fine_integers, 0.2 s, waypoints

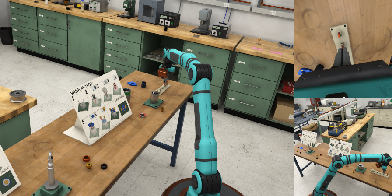R 425 -789 57, 0 0 -100, -96 26 0, 3. Camera 267 1308 924, 12 -89 -44, -98 -18 11
42497,-78893,5650,19057,-24951,-19,286

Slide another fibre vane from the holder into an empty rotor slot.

42493,-78967,8169,19058,-24951,-18,0
